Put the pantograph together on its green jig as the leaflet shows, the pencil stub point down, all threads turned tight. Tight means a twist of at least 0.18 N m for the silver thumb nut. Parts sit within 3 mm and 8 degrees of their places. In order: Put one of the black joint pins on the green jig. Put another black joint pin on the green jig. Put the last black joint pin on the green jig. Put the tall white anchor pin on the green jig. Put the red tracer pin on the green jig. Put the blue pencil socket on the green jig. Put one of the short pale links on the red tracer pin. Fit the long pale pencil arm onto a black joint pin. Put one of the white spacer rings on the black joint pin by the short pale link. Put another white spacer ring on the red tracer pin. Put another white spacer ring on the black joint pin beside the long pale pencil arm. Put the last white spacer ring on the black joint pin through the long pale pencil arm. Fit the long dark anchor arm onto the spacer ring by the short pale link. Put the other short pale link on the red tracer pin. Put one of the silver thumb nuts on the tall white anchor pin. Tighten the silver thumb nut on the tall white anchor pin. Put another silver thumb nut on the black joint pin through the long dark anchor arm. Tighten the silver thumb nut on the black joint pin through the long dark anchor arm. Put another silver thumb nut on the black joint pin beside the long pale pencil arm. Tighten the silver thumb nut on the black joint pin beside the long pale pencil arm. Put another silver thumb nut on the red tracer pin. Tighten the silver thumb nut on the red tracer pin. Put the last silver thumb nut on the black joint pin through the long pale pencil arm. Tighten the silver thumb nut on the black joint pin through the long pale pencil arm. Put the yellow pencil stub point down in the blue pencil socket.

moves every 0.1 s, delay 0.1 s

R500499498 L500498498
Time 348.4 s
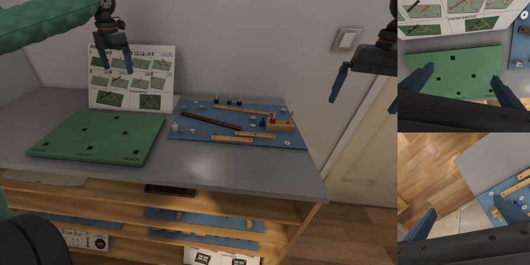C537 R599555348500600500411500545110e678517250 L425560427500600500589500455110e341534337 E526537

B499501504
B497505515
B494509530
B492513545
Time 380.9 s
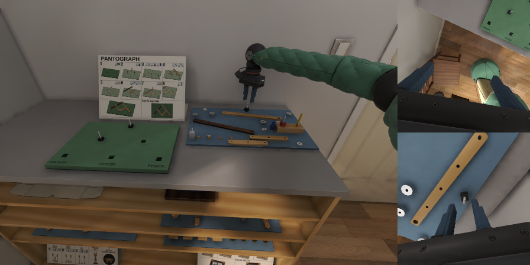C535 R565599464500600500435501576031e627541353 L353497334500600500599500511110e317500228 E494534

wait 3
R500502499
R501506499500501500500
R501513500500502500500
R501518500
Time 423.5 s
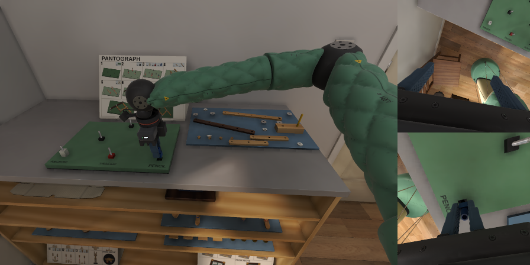C535 R466606371506600506506494600017e589530367 L354497335500600500599500511110e318500228 E494534

R501504499504500495500
R501504499
R501503499
R500502498
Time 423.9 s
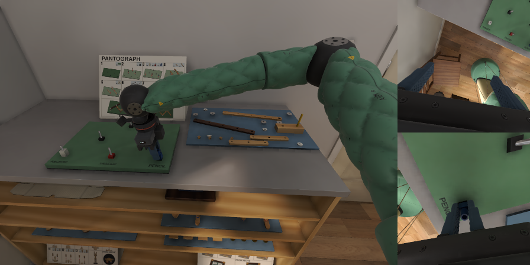C535 R466608371512599510506489599017e584528367 L354497335500600500599500511110e318500228 E494534

hold
R499499498
R500499498
R500500498500500501500
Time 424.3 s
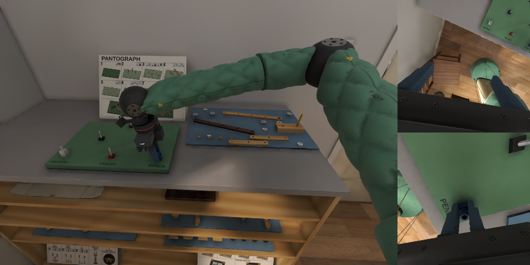C535 R466608371512599510506489599017e583529367 L354497335500600500599500511110e318500228 E494534

R500500498498500503500
R500501499496500505500
R501502500494500507500
R501503500494500507500
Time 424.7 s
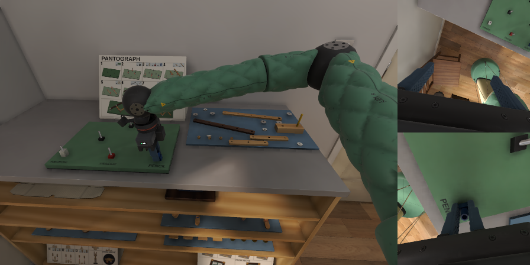C535 R466609371507600505506495600017e587532367 L354497335500600500599500511110e318500228 E494534

R501503500495500507500
R501501500497500505500
hold
hold
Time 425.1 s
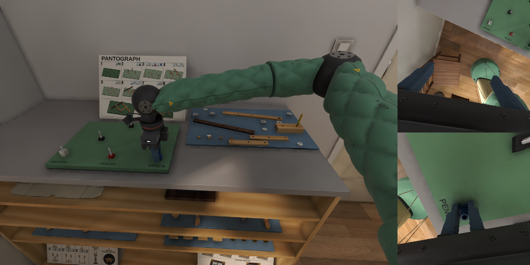C535 R466610371500600500506500600017e591536367 L354497335500600500599500511110e318500228 E494534

R501499499500500500500
R501499499500500500520
hold
hold
hold
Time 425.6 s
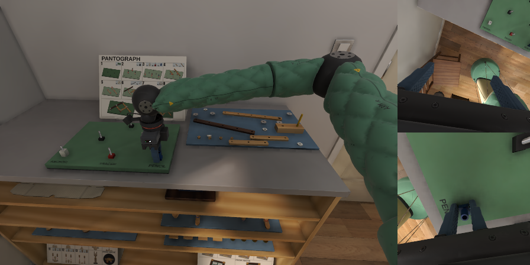C535 R466610371500600500506500600034e591536367 L354497335500600500599500511110e318500228 E494534

hold
R501498499
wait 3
R501494499
R501487499
R502477499
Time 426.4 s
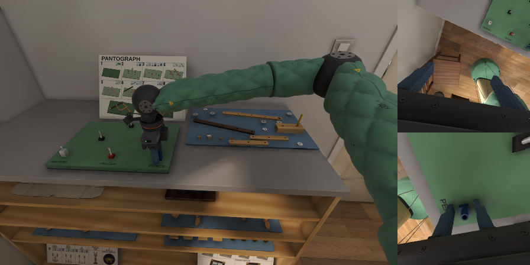C535 R466610371500600500506500600037e591536367 L354497335500600500599500511110e318500228 E494534

R504470500
R513468503
R524472506e519489493
R537481510e532493490
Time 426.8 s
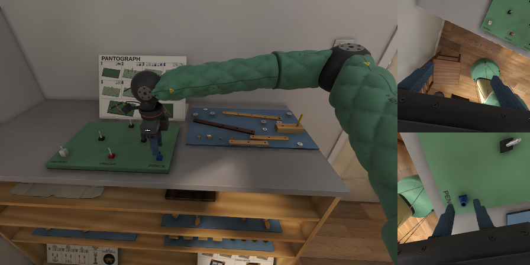C535 R470598372500600500506500600037e597529365 L354497335500600500599500511110e318500228 E494534

R547489514e540500488
R554496516e545507486
R557498517e547507483
R557499516e546507481
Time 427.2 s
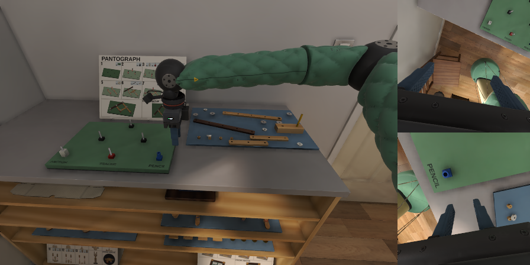C535 R486594377500600500506500600037e611529360 L354497335500600500599500511110e318500228 E494534

R557499516e543508480
R558499517e543508478
R558498517500499500500e540508477
R558498517e539509476
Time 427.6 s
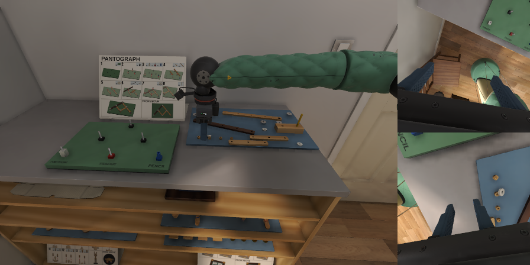C535 R512594385500600500506500600037e636532347 L354497335500600500599500511110e317500228 E494534

R557499517e536509476
R557500516e533509476
R553502515e528509478
R545507513e522509482
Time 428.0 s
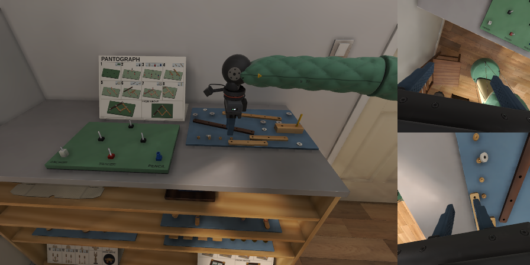C535 R535595392499600500505500600037e651536335 L353497335500600500599500511110e317500228 E494534

R534514510
R521519506
R510521502
R504518500
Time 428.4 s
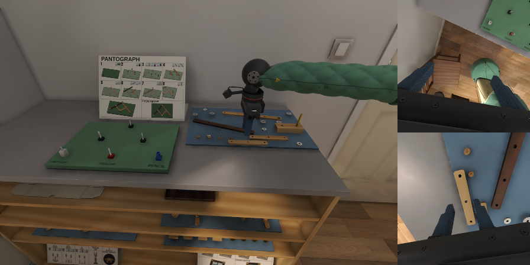C535 R547601396500600500505500600037e656540331 L353497335500600500599500511110e317500228 E494534

R502512499
R502505499
hold
R501499499
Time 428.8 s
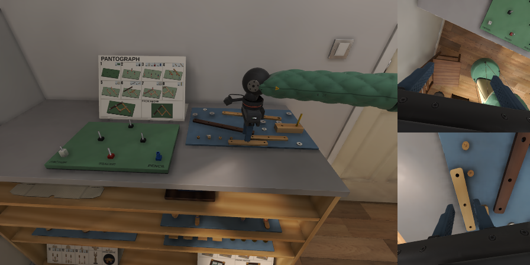C535 R548606396500600500505500600037e657541331 L353497335500600500599500511110e317500228 E494534

hold
hold
R501502499
R501507499
R501512499
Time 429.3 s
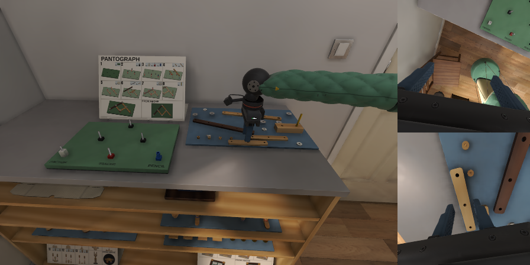C535 R548606396500600500505500600037e657542331 L353497335500600500599500511110e317500228 E494534

R500514499
R500512499
R501508499
R501504499
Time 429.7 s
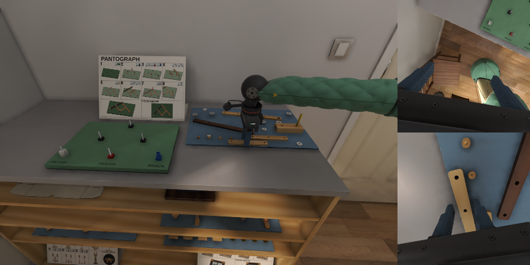C535 R548612396500600500505500600037e656544332 L353497335500600500599500511110e317500228 E494534

hold
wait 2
R501499499500500500463
hold
hold
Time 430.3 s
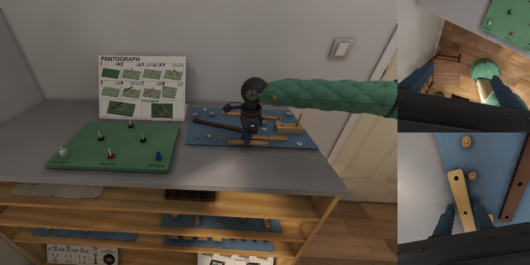C535 R548613396500600500505500600037e656544332 L353497335500600500599500511110e317500228 E494534

hold
hold
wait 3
R501493499
R501487499
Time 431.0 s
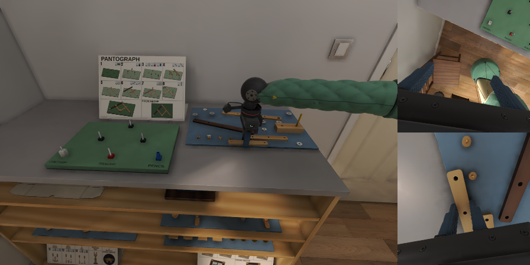C535 R548613396500600500505500600023e656544332 L353497335500600500599500511110e317500228 E494534

R501477499e495490503
R499470499e495487503
R492465499500502500500e490484507
R482469498500503500500
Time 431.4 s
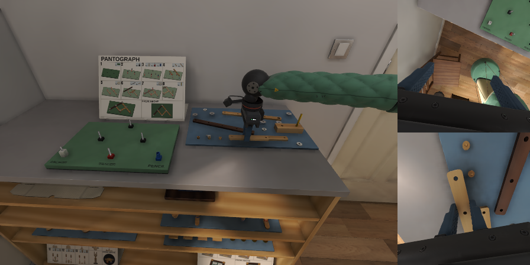C535 R547605396500600500505500600023e656541331 L353497335500600500599500511110e317500228 E494534

R469476498500506500500
R457486497500508500500
R448494496500510500500
R444497495500510500500e455494533
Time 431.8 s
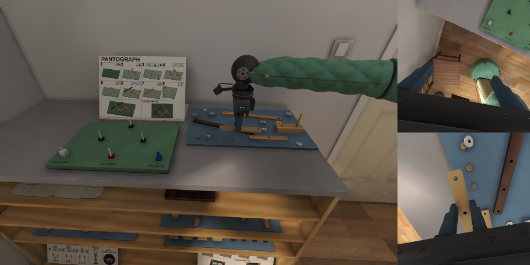C535 R535595395500600500513500599023e648536338 L353497335500600500599500511110e317500228 E494534

R442498495500511501500e452493532
R441498495500511501500e449494531
R442499495500511501500e448496529
R441499495501511500500e445497528
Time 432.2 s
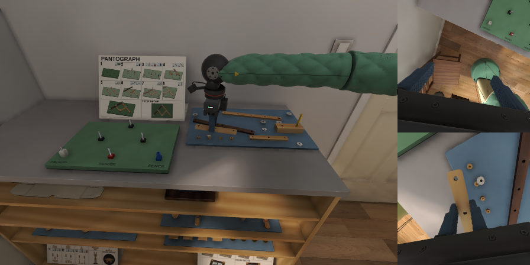C535 R512595394500600499528501596023e630532350 L353497335500600500599500511110e317500228 E494534

R442499496501511500500e445497525
R443499496500510501500e445497522
R442498495500511501500
R441498495501511500500
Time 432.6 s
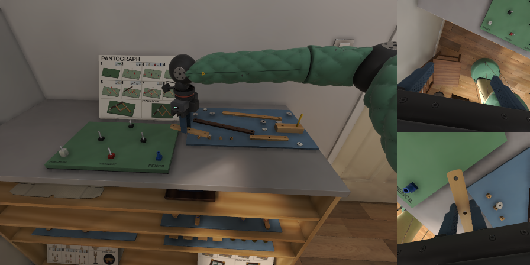C535 R487595393500600499543500590023e609529360 L354497335500600500599500511110e318500228 E494534

R443498495501511500500
R443498495500511501500
R443498495500511501500
R443499496501510501500e439502508
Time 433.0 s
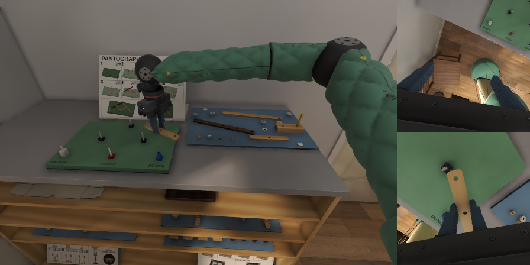C535 R463595391500600499557500582023e586528367 L354497335500600500599500511110e318500228 E494534

R442499496501510500500e437500505
R443499495501511500500e438501502
R442499495500511501500
R445499496500510501500
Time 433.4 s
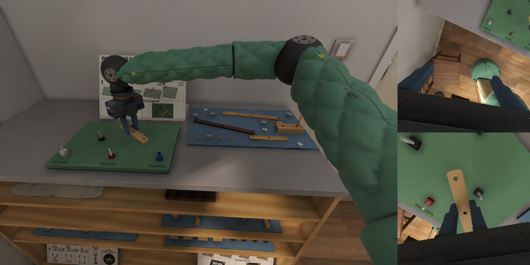C535 R438595390501600500569500572023e563527369 L354497334500600500599500511110e318500228 E494534

R453500496501509501500
R461502496501508500500
R476502498501505500500
R488502499
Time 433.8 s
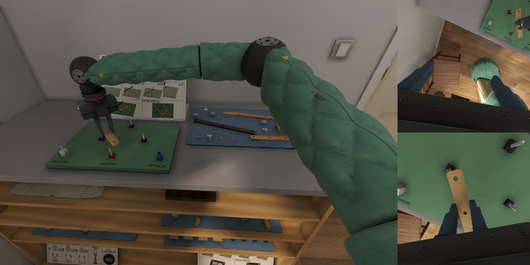C535 R418596388500600500578500562023e543528368 L354497334500600500599500511110e319499228 E494534

R496500499500501501500
hold
R501498499
hold
